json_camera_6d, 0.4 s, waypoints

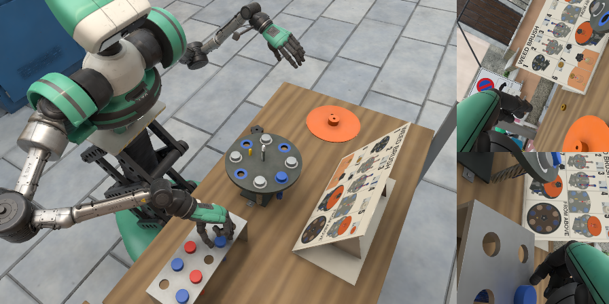R -22 236 896, 24 91 34, 92 -33 23, 24, tips 15 20 124, 14 75 126, 6 44 74, -10 40 66, -21 39 59. L 216 -332 1216, 54 62 57, -40 -41 82, 96, tips 15 12 123, 21 -106 124, 4 -106 125, -13 -107 122, -28 -104 102. Base. Camera 966, -5 -65 -76
{"right": {"position": [-0.022, 0.236, 0.896], "rotation": [-0.316, -0.259, 0.913, 0.918, -0.326, 0.225], "gripper": 0.024, "thumb": [0.015, 0.020, 0.124], "index": [0.014, 0.075, 0.126], "middle": [0.006, 0.044, 0.074], "ring": [-0.010, 0.040, 0.066], "little": [-0.021, 0.039, 0.059]}, "left": {"position": [0.216, -0.332, 1.216], "rotation": [-0.741, 0.671, -0.027, -0.402, -0.411, 0.818], "gripper": 0.096, "thumb": [0.015, 0.012, 0.123], "index": [0.021, -0.106, 0.124], "middle": [0.004, -0.106, 0.125], "ring": [-0.013, -0.107, 0.122], "little": [-0.028, -0.104, 0.102]}, "base": [0.000, 0.000, 0.000]}

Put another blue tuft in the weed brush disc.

{"right": {"position": [-0.022, 0.237, 0.897], "rotation": [-0.318, -0.261, 0.911, 0.918, -0.323, 0.228], "gripper": 0.013, "thumb": [0.015, 0.028, 0.125], "index": [0.015, 0.066, 0.126], "middle": [0.006, 0.044, 0.074], "ring": [-0.010, 0.040, 0.066], "little": [-0.021, 0.039, 0.059]}, "left": {"position": [0.216, -0.332, 1.215], "rotation": [-0.741, 0.671, -0.027, -0.402, -0.411, 0.818], "gripper": 0.096, "thumb": [0.015, 0.012, 0.123], "index": [0.021, -0.106, 0.124], "middle": [0.004, -0.106, 0.125], "ring": [-0.013, -0.107, 0.122], "little": [-0.028, -0.104, 0.102]}, "base": [0.000, 0.000, 0.000]}
